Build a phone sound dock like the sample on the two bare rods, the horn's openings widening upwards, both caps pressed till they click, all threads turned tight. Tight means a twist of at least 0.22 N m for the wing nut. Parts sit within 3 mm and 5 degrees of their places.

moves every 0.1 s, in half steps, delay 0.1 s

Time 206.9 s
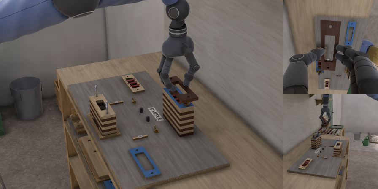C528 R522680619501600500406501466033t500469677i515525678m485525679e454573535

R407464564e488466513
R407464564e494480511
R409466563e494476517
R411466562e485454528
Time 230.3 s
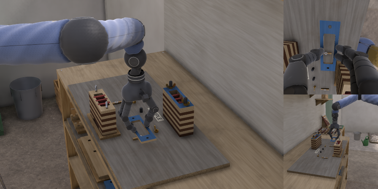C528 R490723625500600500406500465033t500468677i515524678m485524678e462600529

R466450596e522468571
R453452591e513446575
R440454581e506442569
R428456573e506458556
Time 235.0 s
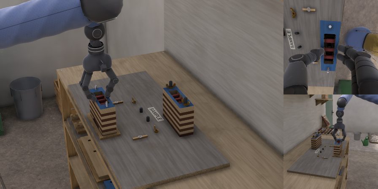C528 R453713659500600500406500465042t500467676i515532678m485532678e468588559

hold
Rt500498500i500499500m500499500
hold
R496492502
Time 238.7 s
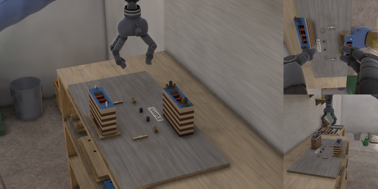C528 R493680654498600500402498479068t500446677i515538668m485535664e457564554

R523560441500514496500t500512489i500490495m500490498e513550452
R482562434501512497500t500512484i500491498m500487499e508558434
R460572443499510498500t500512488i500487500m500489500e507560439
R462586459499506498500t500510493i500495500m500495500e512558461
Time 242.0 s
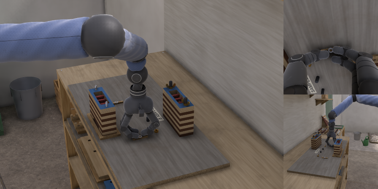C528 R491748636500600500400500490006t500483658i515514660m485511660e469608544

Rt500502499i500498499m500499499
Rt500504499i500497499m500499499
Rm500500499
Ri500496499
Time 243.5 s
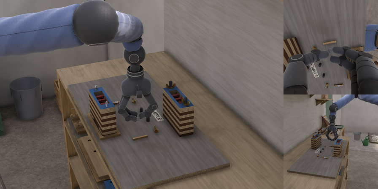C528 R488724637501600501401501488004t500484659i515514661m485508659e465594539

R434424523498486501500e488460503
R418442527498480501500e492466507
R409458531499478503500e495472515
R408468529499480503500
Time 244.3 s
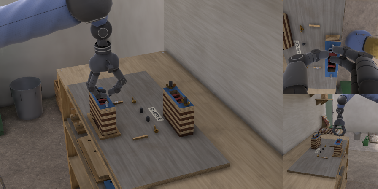C528 R460708646501600500406501466004t500484659i515514661m485508659e463583545

hold
hold
hold
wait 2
R496498502
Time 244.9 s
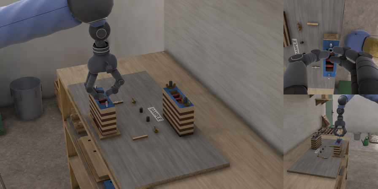C528 R459709646500600500406500465004t500484659i515514661m485508659e463583545

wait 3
R500508496
R503516490
R503516490
R498508496
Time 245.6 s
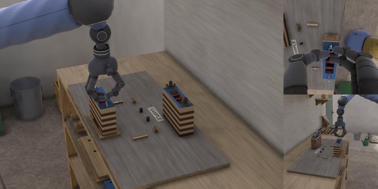C528 R460712645500600500406500465004t500484659i515514661m485508659e463586544

R496504502
R497502503
R498504501
R498506501
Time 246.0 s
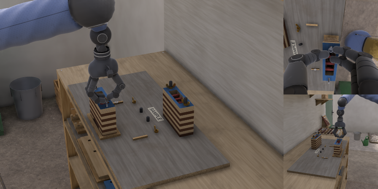C528 R460713645500600500406500465004t500484659i515514661m485508659e464586544

R496508502e503504501
R496510502
R496510502
R496510502
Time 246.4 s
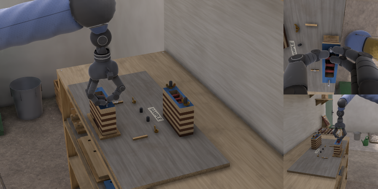C528 R460716645500600500406500465004t500484659i515514661m485508659e464587545

R498506501
R498504501
R496502502
hold
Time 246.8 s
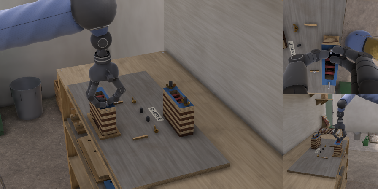C528 R460717645500600500406500465004t500484659i515514661m485508659e465588545

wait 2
Rt500502499i500498499
Rt500501500i500499500
Rt500498500i500502500m500502500
Rt500497500i500503500m500503500
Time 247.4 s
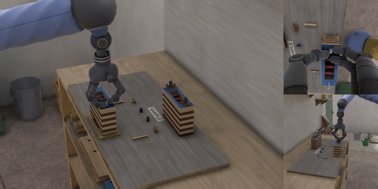C528 R460717645500600500406500465004t500484659i515514661m485508659e465588545

Rt500495500i500505500m500505500
Rt500497500i500503500m500507501
Rt500499500m500506501
hold
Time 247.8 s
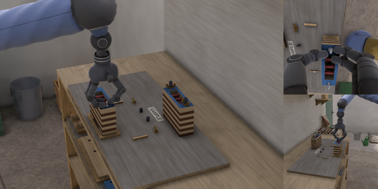C528 R460717645500600500406500465013t500480659i515518661m485514660e465588545

Ri500499499m500502500
hold
R498484505m500501500
R497464510
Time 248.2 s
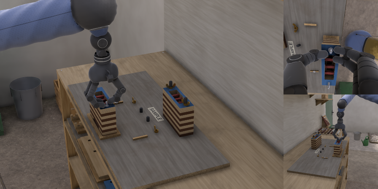C528 R460716645500600500406500465014t500481659i515518660m485517660e465588545

R499456535500504500500
R503468572498510501500e513482564
R507482601498512501500e520484598
R509486611500512500500e518490603
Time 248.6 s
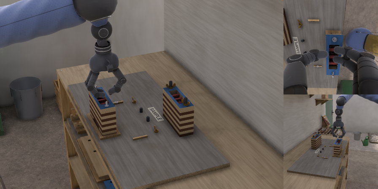C528 R461710658500600500404500471014t500481659i515517660m485517660e466583558

R506488610500512500500e517498599
R505492608502514499500e514504598
R504500606502514499500
R506510605502512499500
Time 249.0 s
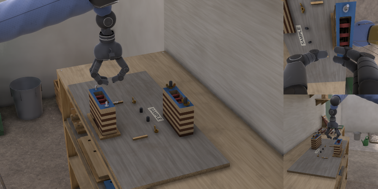C528 R463709680499600499402499480014t500481659i515517660m485517660e469583579

R507528603501512497500
R507546597501512497500
R505566582502510499500e509552587
R503580566502508499500e509554570
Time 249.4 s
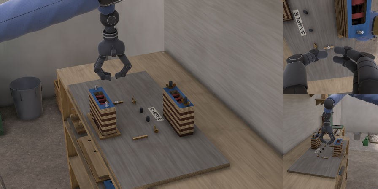C528 R465718700499600499401499488014t500481659i515517660m485517660e471590600

R500590543
R498592522501502497500
R499582509501502497500
R498560501
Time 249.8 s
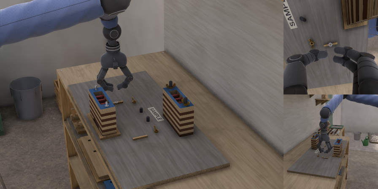C528 R465737707500600499400500491014t500481659i515517660m485517660e473603610

R497534499
R497512499
hold
R498498501
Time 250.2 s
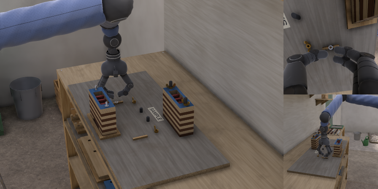C528 R465742707500600500400500491014t500481659i515517660m485517660e474606610

hold
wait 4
R497512499
R497528499
R498530501
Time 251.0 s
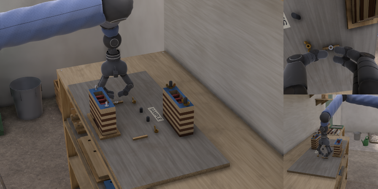C528 R465744706500600500400500491014t500481659i515517660m485517660e474608610

R498522501e502512504
hold
hold
R496498502
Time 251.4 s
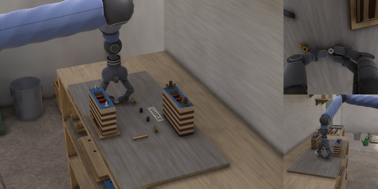C528 R465748706500600500400500491014t500481659i515517660m485517660e474609611

hold
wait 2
Rt500505500i500495500m500495500
hold
Rt500505500m500495500
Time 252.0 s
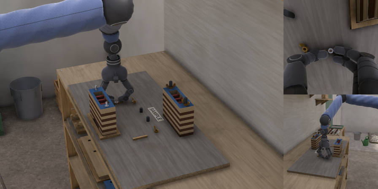C528 R465748706500600500400500491010t500483659i515515660m485516660e474609611

Rt500501500i500499500m500495500
Rt500499500m500495500
Rm500495500
Rt500501499i500498499m500500499
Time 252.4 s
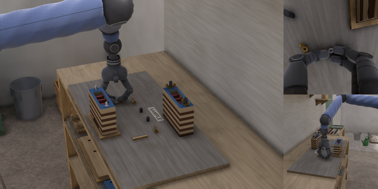C528 R465748706500600500400500491005t500484659i515514660m485510660e474609611

Rt500504498i500496499m500499499
hold
hold
R498472501i500496498
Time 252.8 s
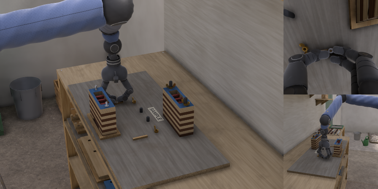C528 R465748706500600500400500491004t500484659i515514661m485508659e474609611

R496444500
R494412496500498500500t500504498
R489396489500496500500
R477394475500492500500e489430461
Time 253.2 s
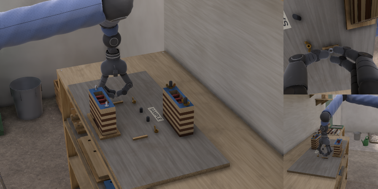C528 R465735706500600500401500490004t500485659i515515661m485508659e473600606

R462404455498488501500e489432451
R449420439498482501500e490442439
R445434429498478501500e491452430
R442444426498476501500e489458431
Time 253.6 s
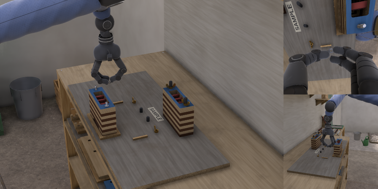C528 R457717695501600500402501480003t500485659i515515661m485508659e471586594

R443450430498478501500e488464438
R457470448498484501500e492478454
R472488468497490503500
R485500484497494503500
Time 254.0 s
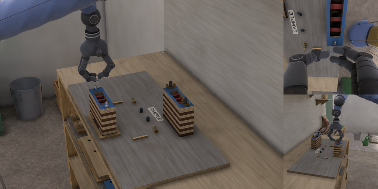C528 R447709683501600501406502467003t500485659i515515661m485508659e469581584

hold
hold
hold
hold
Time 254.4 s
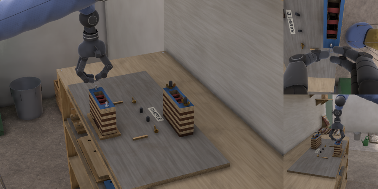C528 R447709681500600500406500465003t500485659i515515661m485508659e469581583

hold
Rt500503499i500494497
hold
hold
R500508496
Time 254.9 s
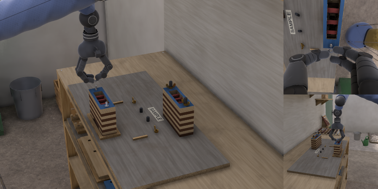C528 R447709681500600500406500465003t500485659i515514661m485508659e469581584

R503518490
R501518491
R498510496
R498504501
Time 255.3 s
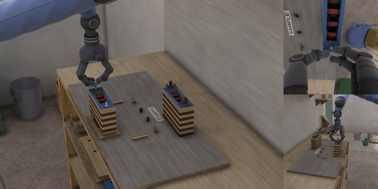C528 R447712679500600500406500465003t500485659i515514661m485508659e470583582

R496502502
R496504502
R496506502
R498508501
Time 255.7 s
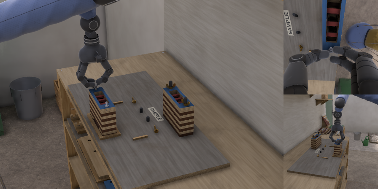C528 R447714680500600500406500465003t500485659i515514661m485508659e470584583

R498508501
R498510501
R496510502
R496508502
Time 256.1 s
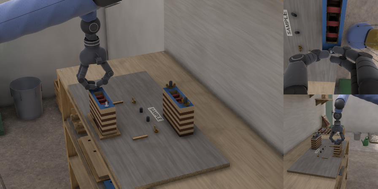C528 R447716679500600500406500465003t500485659i515514661m485508659e470586583

R496506502
hold
hold
hold
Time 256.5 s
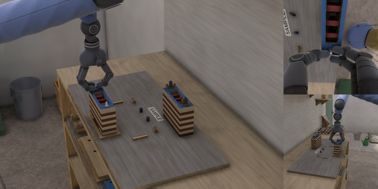C528 R447717679500600500406500465003t500485659i515514661m485508659e471587584

hold
Rt500502499i500496498
Rt500501499i500499499
Rt500499500i500501500m500501500
Rt500498500i500502500m500503500
Rt500496500i500504500m500504500
Rt500494500i500506500m500510501
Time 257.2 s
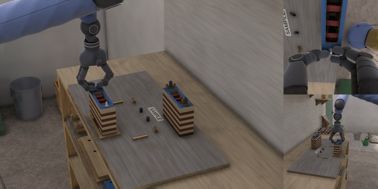C528 R447717679500600500406500465007t500483659i515516661m485510659e471587583

Ri500504500
Rt500497499i500502499
Rm500503500
Rm500502500
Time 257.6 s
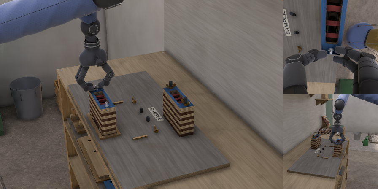C528 R447717679500600500406500465018t500478658i515520660m485519660e471587583

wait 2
R499494503
R502474506t500501500
R511456511500498500500
R536458531501492502500e493478503
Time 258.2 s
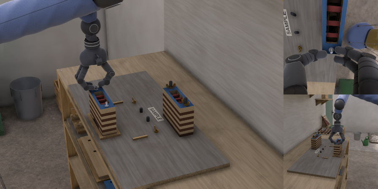C528 R448714680500600500406500465018t500479658i515520660m485520660e470584583

R564478552502486506500e499496520
R577512562502484506500e507518534
R574544560504486505500e514540540
R566562555505486502500e516552543
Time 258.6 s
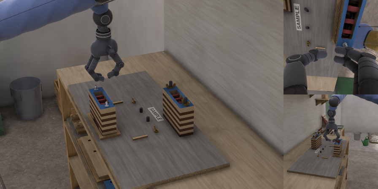C528 R461713690496600501410497456018t500479658i515520660m485520660e471586590

R561570549505488502500e516556543
R558574548505488502500
R558576548505488502500
R555574545504488500500
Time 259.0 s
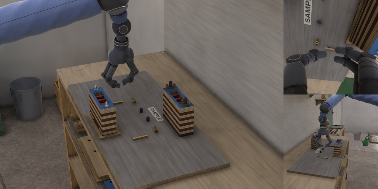C528 R475728701492600503415495448018t500479658i515520660m485520660e473597600

R549570541504490500500
R530556527
R512542513502498499500
R500522504
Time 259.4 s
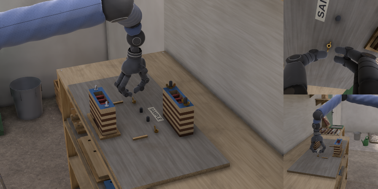C528 R484741708490599504418494443018t500479658i515520660m485520660e474607607

hold
hold
hold
R498502501500494496500
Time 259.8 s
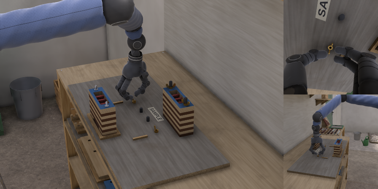C528 R484743708490599505418495443018t500479658i515520660m485520660e475607607

R498506501497490493500e496492517
R496508500495488489500
R496510502495488489500
R494514500496488491500
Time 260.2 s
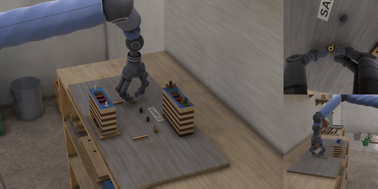C528 R484745708496600502422498437018t500479658i515520660m485520660e474605611

R496516500497490493500
R497516499498494494500
R498516501
R496508502
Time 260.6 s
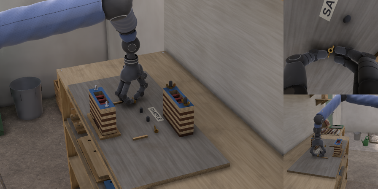C528 R484749707500600500426500433018t500479658i515520660m485520660e473606613

hold
hold
hold
R498498501t500504500i500496500m500496500
Rt500505500i500495500m500495500
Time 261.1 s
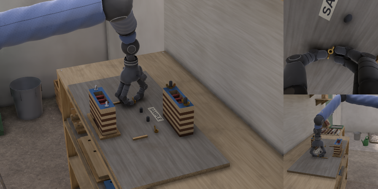C528 R483750708500600500426500433018t500479658i515520660m485520660e473607613

Rm500495500
Rt500503500i500495500m500495500
Rt500499500i500499500m500495500
Rt500498500m500495500
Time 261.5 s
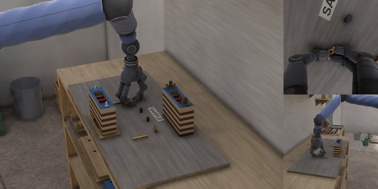C528 R484750708500600500426500433008t500484659i515515660m485514660e473607613

Ri500501500m500495500
Rt500501500i500499500m500500499
Rt500503499i500497499m500499499
Rt500505498i500496498m500498498
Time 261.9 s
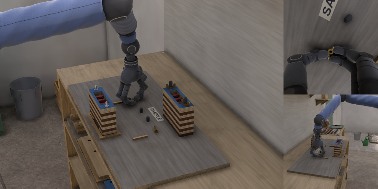C528 R484750708500600500426500433007t500483659i515515660m485510660e473607613

Rt500505498i500495498
hold
Rt500504498i500495498m500498499
hold
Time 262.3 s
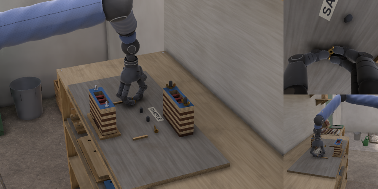C528 R484750708500600500426500433003t500485658i515515660m485507658e473607613

Rt500504498
R496494502i500494498m500499500
R496474502
R496450500500498500500
R491422495500486500500
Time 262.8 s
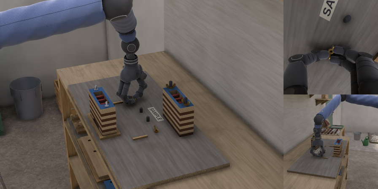C528 R483745708500600501426501432003t500485658i515514661m485507658e473604612

R482410488498470501500e486430486
R472420479497446499500
R462442470498428501500
R458460465498418501500
